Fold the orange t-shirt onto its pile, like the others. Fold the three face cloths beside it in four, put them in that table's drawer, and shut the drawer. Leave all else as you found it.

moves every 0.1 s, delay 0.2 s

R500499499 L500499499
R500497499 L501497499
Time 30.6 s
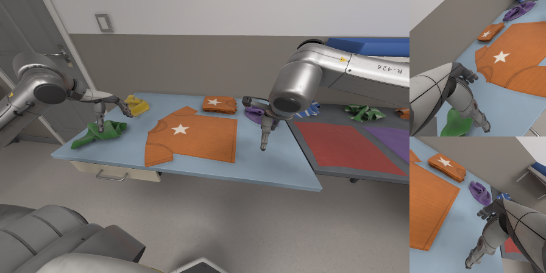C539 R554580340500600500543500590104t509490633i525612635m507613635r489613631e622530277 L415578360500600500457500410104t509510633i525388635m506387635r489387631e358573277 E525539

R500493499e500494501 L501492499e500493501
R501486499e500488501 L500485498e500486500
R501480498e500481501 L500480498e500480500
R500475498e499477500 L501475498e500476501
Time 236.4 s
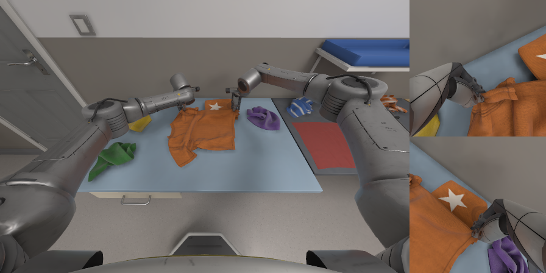C548 R546625412500600492501508600000t518546634i526555636m505553635r489551631e598552322 L469629421502600493529493404000t517457635i527445636m504447635r489449632e422571326 E500548

R500478492t505539477 L494469486498505500500t506458476
R500477491498500500500t505539478 L494470484497505499500t506458476
R500475489t505539478 L494470482497505499500t506457476
R501474488498500500500t505539478 L495471481497505500500t506458476
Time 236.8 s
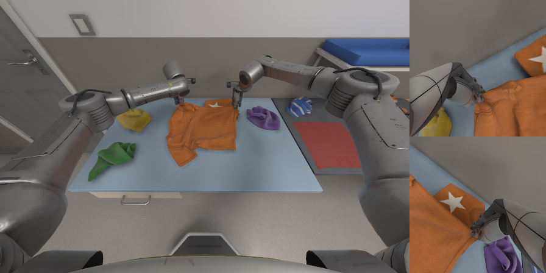C548 R546617409500599489500511599000t518546634i526555636m505553635r489551631e600547321 L466617416501600491520491402000t517457635i527445636m504447635r489449632e413563325 E500548

R501474487t505539478 L495472480497506500500t506458476
R500474487498500500500t505539478 L496472480498505499500t506458476
R500475487t505539478 L496473480498504499500t506458476
R500475486498500500500t505539478 L497474480497504500500t506458476
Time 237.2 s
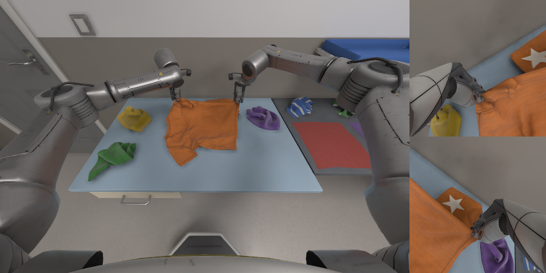C548 R546608405500599488500512599000t518546634i526555636m505553635r489551631e603542320 L465606410501599488513488402000t517457635i527445636m504447635r489449632e407559323 E500548

R500475485498500500500t505539478 L498474480497503500500t506458476e492485497
R500476483498500500500t505539478 L499473479497502500500t506458476e492484496
R500475481497500500500t505539478 L499474478497502500500t506458476e492485497
R500476480t505539478 L499475477497502500500t506458476
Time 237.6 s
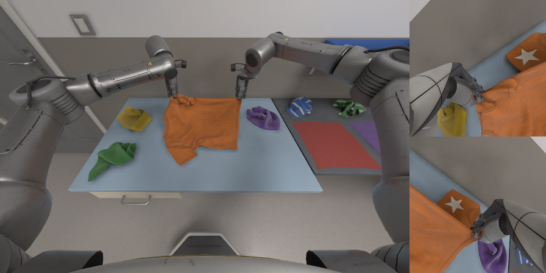C548 R546597399500599485500515599000t518546634i526555636m505553635r489551631e607535317 L463594400501599485507485401000t517457635i527445636m504447635r489449632e399551320 E500548

R500475479498500500500t505539478 L499474477497501500500t506458476
R500476478497500500500t505539478 L499476477497501500500t506458476
R500475477497500500500t505539478 L499476477497502500500t506458476
R500475477497500500500t505539478 L499476476t506458476
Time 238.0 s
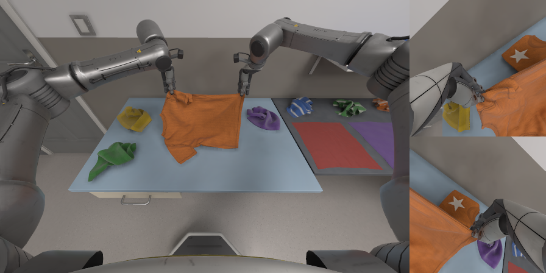C548 R546588391500598483500517598000t518546634i526555636m505553635r489551631e610531314 L463585392500598482505482402000t517457635i527445636m504447635r489449632e396547318 E500548

R500476477t505539478 L499476476498501500500t506458476
R500476476498500500500t505539478e503484493 L500476476497502500500t506458476
R500475477497500499500t505539478e503485493 L499475477497502500500t506458476
R500475477t505539478e502488494 L499474477497502500500t506458476
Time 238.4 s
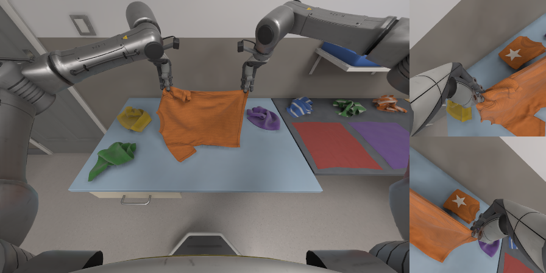C548 R546576381500598479500521598000t518546634i526556636m505553635r489551631e614523309 L463574381500598479502479402000t517457635i527445636m504447635r489449632e392540315 E500548

R500475478497500500500t505539478e503488493 L499475477497501500500t506458476
R500475478497500500500t505539478e502489494 L500475477497501500500t506458476
R500474478497500500500t505539478 L500474478497500500500t506458476
R499475478497500500500t505539478 L500475478497500500500t506458476
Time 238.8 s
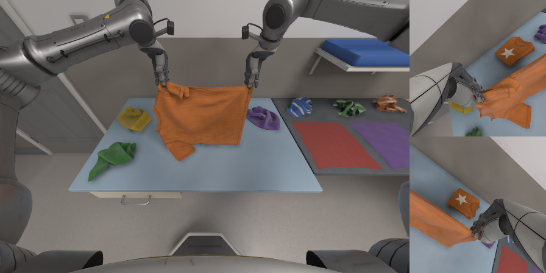C548 R546567373500597476501524597000t518546634i526556636m505554635r489551631e616518306 L462565373499597476500476403000t517457635i527445636m504447635r489449632e390536313 E500548

R500475479497500500500t505539478 L500474478497500500500t506458476
R500474479497500500500t505539478 L500475478497500500500t506458476e498477492
R500475478497500500500t505539478 L500474479t506458476e497471489
R500474478497500500500t505539478 L499473478498500500500t506458476e498474490
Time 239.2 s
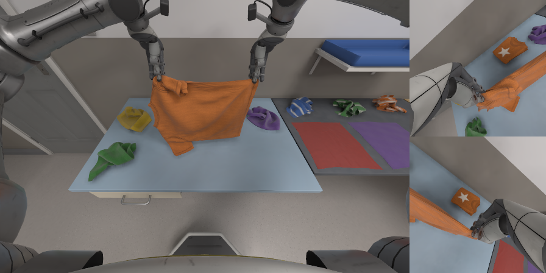C548 R547556363500596472501528596000t518546634i526556636m505554635r489551631e618513302 L462554362500596472500472404000t517457635i527445636m504447635r489449632e388526310 E500548

R500474478t505539478 L499473478497500500500t506458476e499473489
R499474478498500500500t505539478 L500474479497500500500t506458476e500475489
R499475478497500500500t505539478 L500474479497500500500t506458476e501476489
R500475479497500500500t505539478 L500475479497501500500t506458476e501475487
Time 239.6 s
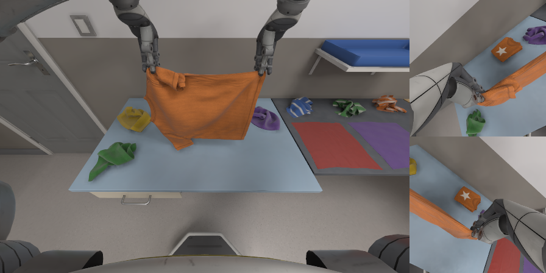C548 R546547355500595470501530595000t518546634i526556636m505554635r489551631e618509300 L462544355499595470500470405000t517457635i527445636m504447635r489449632e387518306 E500548

R500480483497500500500t505539477 L499479483t506458476e501480489
R500485487t505539477 L500484487499500500500t506458476
R500492493t505539478 L500492494t506458476
Rt505539478 L500497498499500500500t506458476
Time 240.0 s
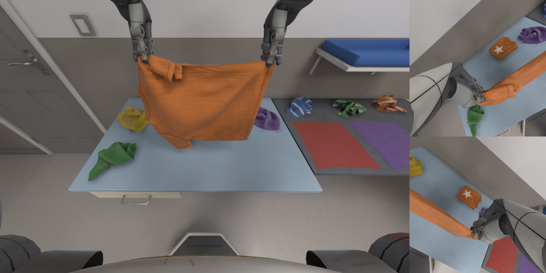C548 R546537347500594467501533594000t518546634i526556636m505554635r489551631e618505297 L462534347499594467499467406000t517457635i527445636m504447635r489449632e387507300 E500548

Rt505539478 Lt506458476
R499499499t505539477 Lt506458476
Rt505539477 Lt506458476
Rt505539478 Lt506458476
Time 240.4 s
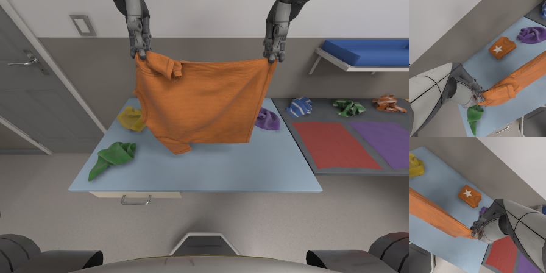C548 R546535345500594466501534594000t518546634i526556636m505554635r489551631e618504296 L462532345499594466500466406000t517457635i527445636m504447635r489449632e387506300 E500548

Rt505539478 Lt506458476
Rt505539478 Lt506458476
R501500499t505539477 L500500500t506458476
Rt505539477 Lt506458476
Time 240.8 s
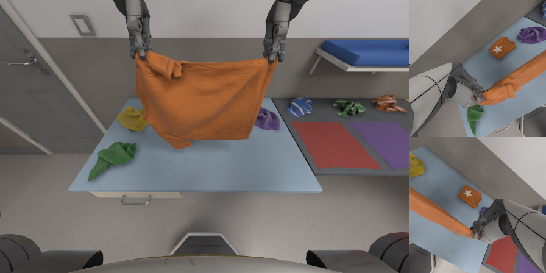C548 R546535345500594466501534594000t518546634i526556636m505554635r489551631e618504297 L462532345499594466500466406000t517457635i527445636m504447635r489449632e387506300 E500548

Rt505539478 Lt506458476
Rt505539478 Lt506458476
Rt505539478 L500499499t506458476
Rt505539477 Lt506458476
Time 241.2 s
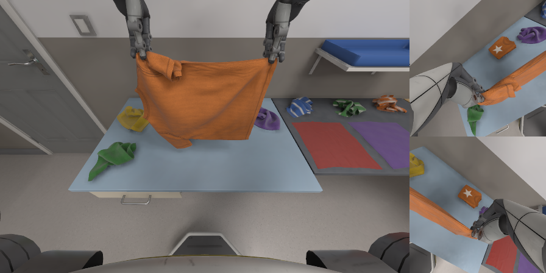C548 R546535345500594466501534594000t518546634i526556636m505554635r489551631e618504296 L462532345499594465500465406000t517457635i527445636m504447635r489449632e387506300 E500548

Rt505539477 Lt506458476
Rt505539478 Lt506458476
Rt505539478 Lt506458476
Rt505539478 Lt506458476
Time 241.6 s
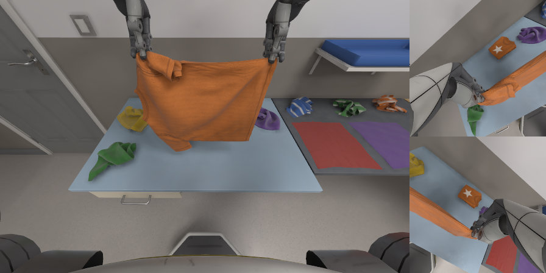C548 R546535345500594466501534594000t518546634i526556636m505554635r489551631e618504296 L462532346499594465500465406000t517457635i527445636m504447635r489449632e387506300 E500548

Rt505539477 Lt506458476
Rt505539477 Lt506458476
Rt505539478 Lt506458476
Rt505539478 Lt506458476
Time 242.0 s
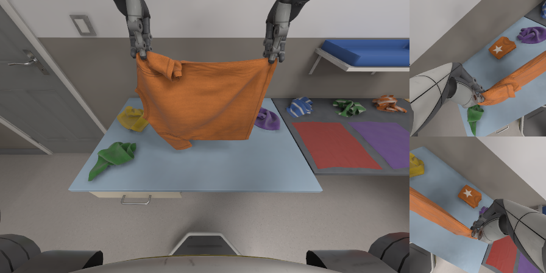C548 R546535345500594466501534594000t518546634i526556636m505554635r489551631e618504296 L462532346499594466500466406000t517457635i527445636m504447635r489449632e387506300 E500548

Rt505539478 Lt506458476
Rt505539477 Lt506458476
Rt505539477 Lt506458476
Rt505539478 Lt506458476
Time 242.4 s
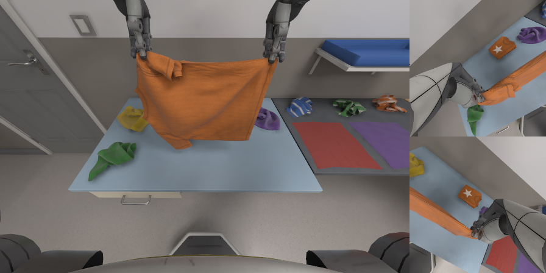C548 R546535345500594466501534594000t518546634i526556636m505554635r489551631e618504296 L462532346499594466500466406000t517457635i527445636m504447635r489449632e387506300 E500548

Rt505539478 Lt506458476
Rt505539478 Lt506458476
Rt505539477 Lt506458476
Rt505539477 Lt506458476
Rt505539478 Lt506458476 B492500500
Rt505539478 Lt506458476 B478500500
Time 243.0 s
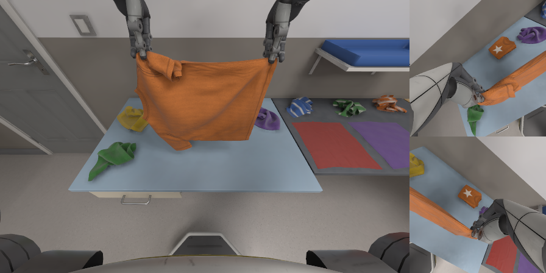C548 R546535345500594466501534594000t518546634i526556636m505554635r489551631e618504296 L462532346499594466500466406000t517457635i527445636m504447635r489449632e387506300 E500548

Rt505539478 Lt506458476 B464501499
Rt505539477 Lt506458476 B458501499
R500496493t505539477 Lt506458476 B463501500
Rt505539478 Lt506458476 B476500500
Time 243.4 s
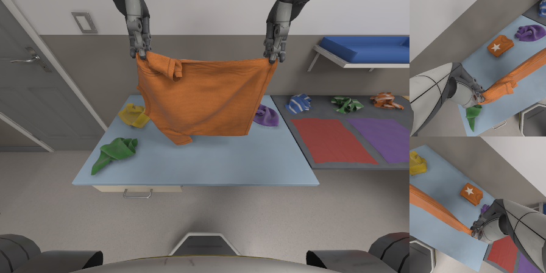C548 R547534344500594466501534594000t518546634i526556636m505554635r489551631e619504295 L462532344499594466500466406000t517457635i527445636m504447635r489449632e387505299 E500548

Rt505539478 Lt506458476
Rt505539478 Lt506458476
Rt505539477 Lt506458476
Rt505539477 Lt506458476
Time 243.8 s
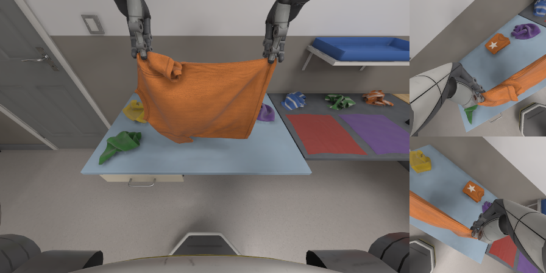C548 R547535346500594466501534594000t518546634i526556636m505554635r489551631e618504298 L462532347499594466500466406000t517457635i527445636m504447635r489449632e387506302 E500548

Rt505539478 Lt506458476
Rt505539478 Lt506458476
Rt505539478 Lt506458476
Rt505539477 Lt506458476
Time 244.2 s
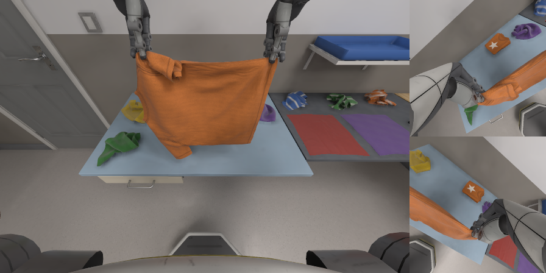C548 R547534345500594466501534594000t518546634i526556636m505554635r489551631e619504297 L462532345499594466499466406000t517457635i527445636m504447635r489449632e387506301 E500548

Rt505539477 Lt506458476
Rt505539478 Lt506458476
Rt505539478 Lt506458476
Rt505539478 Lt506458476
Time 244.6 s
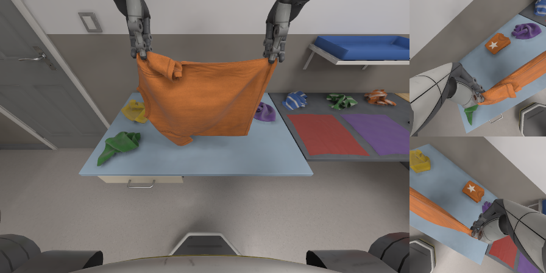C548 R547535345500594465501535594000t518546634i526556636m505554635r489551631e619504296 L462532345499594465500465406000t517457635i527445636m504447635r489449632e387506300 E500548

Rt505539477 Lt506458476
Rt505539477 Lt506458476
Rt505539478 Lt506458476
Rt505539478 Lt506458476
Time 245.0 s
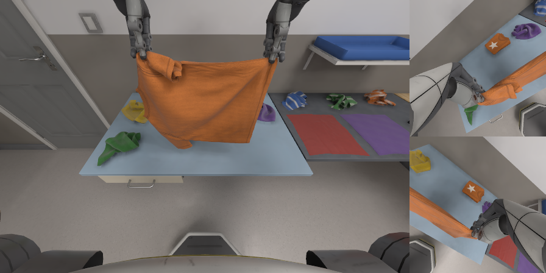C548 R547535345500594466501534594000t518546634i526556636m505554635r489551631e619504296 L462532346499594466500466406000t517457635i527445636m504447635r489449632e387506300 E500548

Rt505539478 Lt506458476
Rt505539478 Lt506458476
Rt505539477 Lt506458476
Rt505539477 Lt506458476
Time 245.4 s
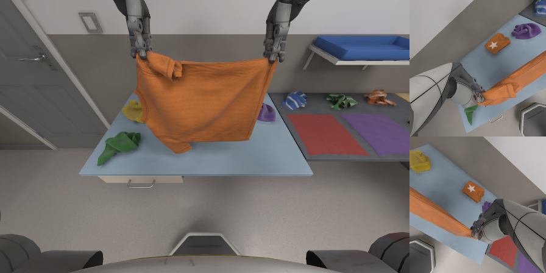C548 R547535345500594466501534594000t518546634i526556636m505554635r489551631e619504296 L462532345499594466500466406000t517457635i527445636m504447635r489449632e387506300 E500548

Rt505539478 Lt506458476
Rt505539478 Lt506458476
Rt505539478 Lt506458476
R500499497t505539478 L499499497500500499500t506458476
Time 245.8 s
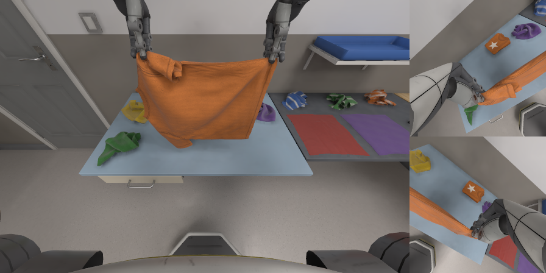C548 R547535345500594466501534594000t518546634i526556636m505554635r489551631e619504296 L462532346499594466500466406000t517457635i527445636m504447635r489449632e387506300 E500548

R500499494499500500500t505539478 L499499494499498496500t506458476
R499499490t505539477 L497500490498496492500t506458476
R499500487498500500500t505539477 L496500486497495489500t506458476
R499500484497500500500t505539478 L495499483496495487500t506458476
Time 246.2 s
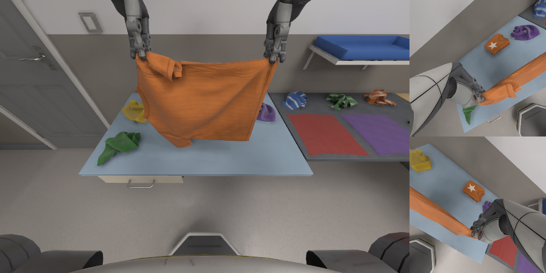C548 R547535344500594465501535594000t518546634i526556636m505554635r489551631e619504296 L462532344504593465500464407000t517457635i527445636m504447635r489449632e386506299 E500548

R499500483497500500500t505539478 L495500483496494486500t506458476
R500499483497500500500t505539478 L496500483496494485500t506458476
R500499483497499500500t505539477 L496500483496494485500t506458476
R500499484497500500500t505539477 L496500483495493486500t506458476
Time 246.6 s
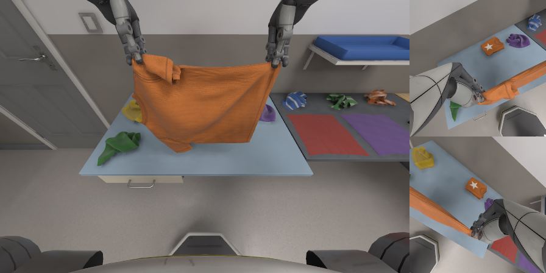C548 R546535337500592461500539592000t518546634i526556636m505554635r489551631e621504294 L461533337527588461500459409000t517457635i527445636m504447635r489449632e375510291 E500548

R500500483497500500500t505539478 L497501483495493487500t506458476
R500500483497500500500t505539478 L497502483495493487500t506458476
R500500484497500500500t505539478 L498501483495493487500t506458476
R500500483497500500500t505539477 L498501483494492487500t506458476
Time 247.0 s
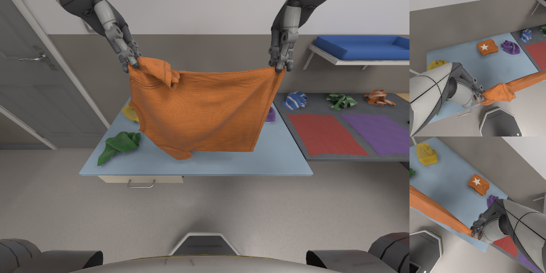C548 R546535331500591458500542591000t518546634i526556636m505554635r489551631e622504293 L461533331545579459500454411000t517457635i527445636m504447635r489449632e369513283 E500548

R501500483497500500500t505539477 L497502483494492487500t506458476
R501500484t505539477 L498502484495493488500t506458476
R500500487498500500500t505539477 L499501486496495490500t506458476
R500500491t505539477 L499500491497497493500t506458476
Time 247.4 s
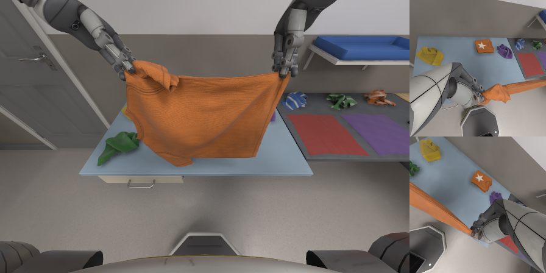C548 R546535323500589454500546589000t518547634i526556636m505554635r489551631e624504292 L460533323566564460501446416000t517457635i527445636m504447635r489449632e360516270 E500548

Rt505539477e499498499 L499500496t506458476
Rt505539477 Lt506458476
Rt505538477 L501499499500500500500t506458476
Rt505538477 Lt506458476
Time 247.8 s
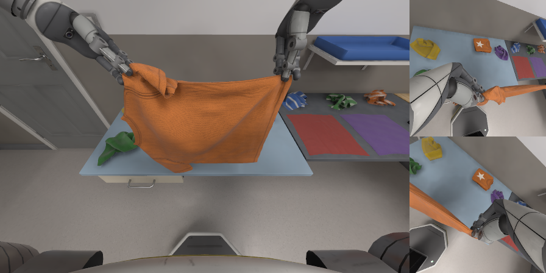C548 R546535321500588453500547588000t518547634i526556636m505554635r489551631e624504291 L460533321571558460500444417000t517457635i527445636m504447635r489449632e358517266 E500548

Rt505538478 Lt506458476
Rt505538478 Lt506458476
Rt505538478 Lt506458476
Rt505538478 Lt506458476
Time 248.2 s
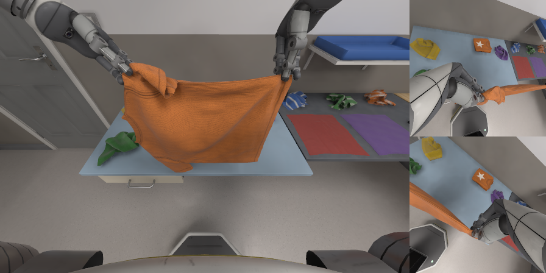C548 R546535321500588453500547588000t518547634i526556636m505554635r489551631e624503291 L460533321571558460500444417000t517457635i527445636m504447635r489449632e358517265 E500548

Rt505538478 Lt506458476
Rt505538478 Lt506458476
Rt505538478 Lt506458476
Rt505538478 Lt506458476
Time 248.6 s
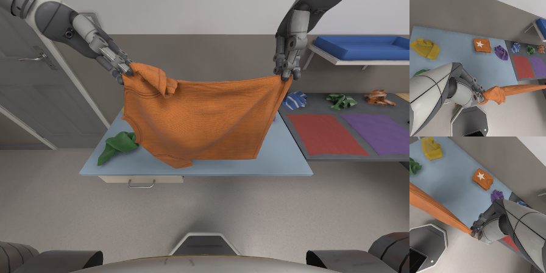C548 R546535321500588453500547588000t518547634i526556636m505554635r489551631e624503291 L460533321571558460500444417000t517457635i527445636m504447635r489449632e358517265 E500548

Rt505538478 Lt506458476
Rt505538478 Lt506458476
Rt505538478 Lt506458476
Rt505538478 Lt506458476
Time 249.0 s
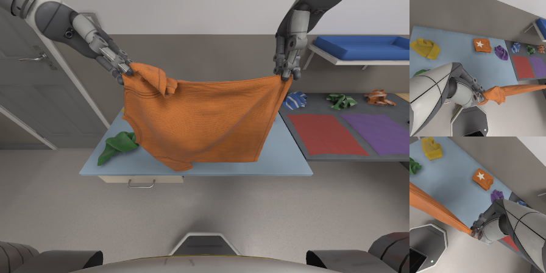C548 R546535321500588453500547588000t518547634i526556636m505554635r489551631e624503291 L460533321571558460500444417000t517457635i527445636m504447635r489449632e358517265 E500548

Rt505538478 Lt506458476
Rt505538478 Lt506458476
Rt505538478 Lt506458476
Rt505538478 Lt506458476
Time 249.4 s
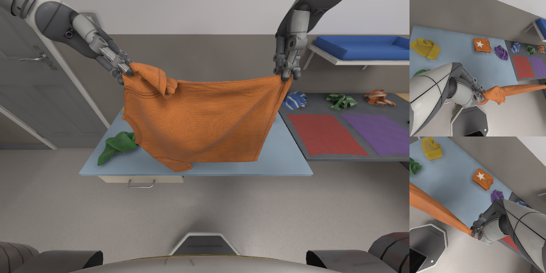C548 R546535321500588453500547588000t518547634i526556636m505554635r489551631e624503291 L460533321571558460500444417000t517457635i527445636m504447635r489449632e358517265 E500548

Rt505538478 Lt506458476
Rt505538478 Lt506458476
Rt505538478 Lt506458476
Rt505538478 Lt506458476
R501503500t505538478 L501503500501500501500t506458476
R501509502501500499500t505538478 L501508503502501502500t506458476
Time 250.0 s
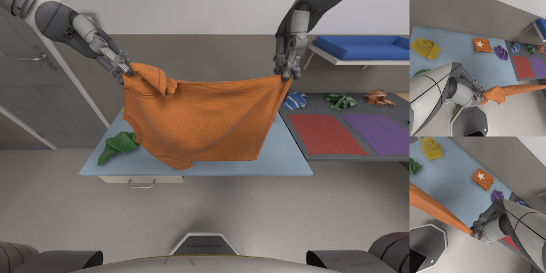C548 R546535321500588453500547588000t518547634i526556636m505554635r489551631e624503291 L460533321571558460500444417000t517457635i527445636m504447635r489449632e358517265 E500548

R501515506502500499500t505538478 L501514507502503504500t506458476
R501520509502500500500t505538478 L502519511503503506500t506458476
R501522512502500500500t505538478 L502522514503503506500t506458476
R501522513502500500500t505538478 L502522515503503505500t506458476
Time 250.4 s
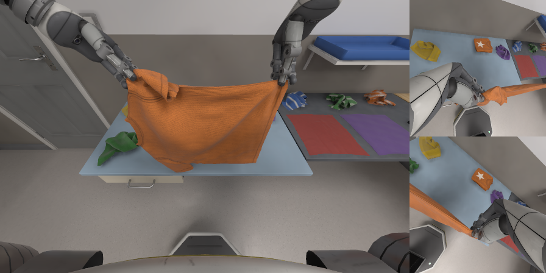C548 R546540324500589455501545589000t518547634i526556636m505554635r489551631e624505292 L460538324567562460500446416000t517457635i527445636m504447635r489449632e359518268 E500548

R500521515502500500500t505538478 L501520516503503505500t506458476e505505516
R500520515502500500500t505538478 L501519516503503505500t506458476e506504516
R501519516502500500500t505538478 L500519517503503505500t506458476
R501519517502500500500t505538478 L501519517504502505500t506458476
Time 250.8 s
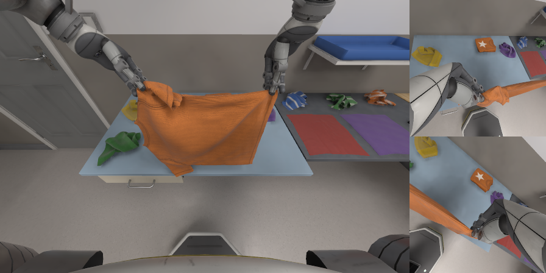C548 R546550330501590457500543590000t518547634i526556636m505554635r489551631e625509294 L461548331560569459500449414000t517457635i527445636m504447635r489449632e361520274 E500548

R501519517502500500500t505538478 L501519518504502505500t506458476
R500519517502500501500t505538478e498507506 L501519518503502505500t506458476
R500518517502500501500t505538478 L501519517503502504500t506458476
R500518517503500500500t505538478 L501518517503501504500t506458476
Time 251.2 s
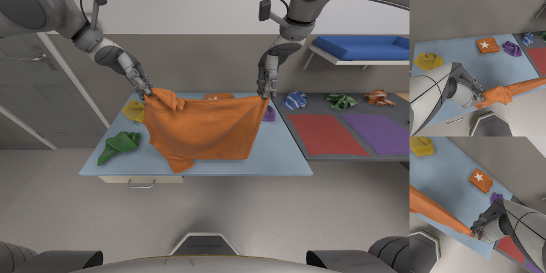C548 R547558338501591459500541591000t518547634i526556636m505554635r489551631e624513297 L460556339553575460500453412000t517457635i527445636m504447635r489449632e363523280 E500548

R501518518t505538478 L501518518503501504500t506458476
R501518518502500500500t505539478 L501518519503502504500t506458476
R500519519502500500500t505539478 L501518519503502503500t506458476
R500518518503500500500t505539478 L501518518503501503500t506458476
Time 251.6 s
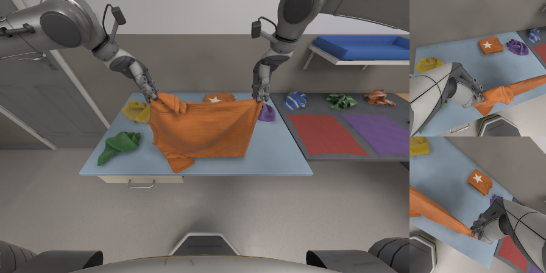C548 R547566346501592461500539592000t518547634i526556636m505554635r489551631e623516299 L461565347548579462500456410000t517457635i527445636m504447635r489449632e366527287 E500548

R500517518t505539478 L500517518503501504500t506458476
R500517518502500500500t505539477 L501517518503502504500t506458476
R501518519502500500500t505539477 L501517519503502504500t506458476
R501518519502500500500t505539477 L501518520503501504500t506458476
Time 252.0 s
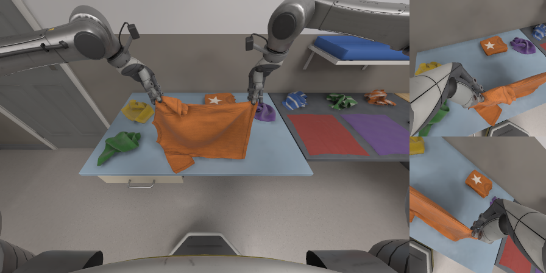C548 R547574354501593463500537593000t518547634i526556636m505554635r489551631e621520303 L460573356542583463500460409000t517457635i527445636m504447635r489449632e369531293 E500548

R500518518503500500500t505539477 L501518519503501503500t506458476
R500518518503500500500t505539477 L501518518503501503500t506458476
R500517518503500500500t505539477 L500517518503501503500t506458476
R500517518t505539477 L500517519503500503500t506458476e510508512
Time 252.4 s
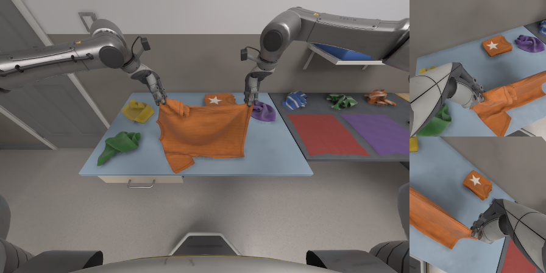C548 R547584364501594466500534594000t518547634i526556636m505554635r489551631e619526307 L461582365537586466500463407000t517457635i527445636m504447635r489449632e374536299 E500548

R500517518503501500500t505539477 L501518519503500502500t506458476
R500518519t505539477 L501518519503501502500t506458476
R501518519503500501500t505539477 L500517519503501503500t506458476
R501518518503500500500t505539477 L500517518503500503500t506458476
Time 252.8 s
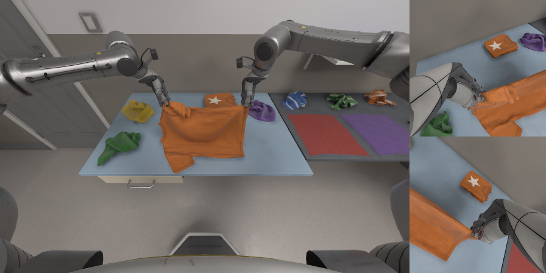C548 R547590371501595468501532595000t518547634i526556636m505554635r489551631e616529310 L461589373534589468500466406000t517457635i527445636m504447635r489449632e376539303 E500548

R500517518503500500500t505539477 L501517518504500502500t506458476
R500517518503500500500t505539477 L501517519504501502500t506458476
R499517519503500500500t505539477 L500518519503501503500t506458476
R500517519503500500500t505539477 L500518519503500503500t506458476
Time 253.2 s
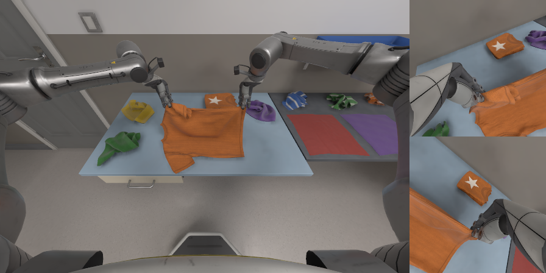C548 R547599381501596471500529596000t518546634i526556636m505554635r489551631e613535314 L461598383530591472500471404000t517457635i527445636m504447635r489449632e382545308 E500548

R500517519503500500500t505539478 L501518519503500503500t506458476
R501516518503500500500t505539478 L501517519504500502500t506458476
R500516518503500500500t505539477 L501517519504501502500t506458476
R500516518503500500500t505539477 L500517519503501503500t506458476e516508511
